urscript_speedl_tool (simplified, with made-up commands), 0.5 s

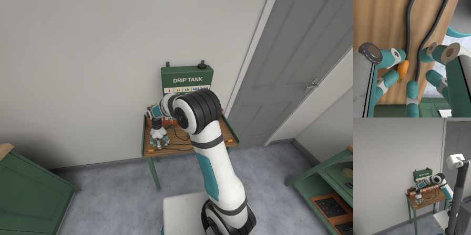R -109 690 469, 7 99 -16, -55 -9 -83, 40, tips 0 -28 147, 27 -9 146, 17 23 146, -16 23 146, -27 -9 147. Base. Camera 732, 0 68 73, 100 0 0

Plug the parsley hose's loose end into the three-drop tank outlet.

speedl(in_tool([-0.014, -0.015, 0.028, -0.06, 0.08, 0.18]), a=5)
rq_move(191)
set_thumb([0.000, 0.000, 0.000])
set_index([0.000, 0.000, 0.000])
set_middle([0.000, 0.000, 0.000])
set_ring([0.000, 0.000, 0.000])
set_little([0.000, 0.000, 0.000])
set_base([0.000, 0.000, 0.000])
